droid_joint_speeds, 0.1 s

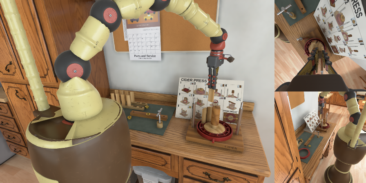R joints 32 43 22 59 1 57 -104, 663 -394 303, 0 2 -100, 95 -32 0, 11. Torso joints 415. Base. Camera -343 -541 699, 76 52 -39, 53 -84 -9

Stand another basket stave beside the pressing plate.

[0.18, 0.34, -0.17, -0.37, 0.01, 0.17, -0.10, 0.94, 0.000, 0.000, 0.000, 0.00]
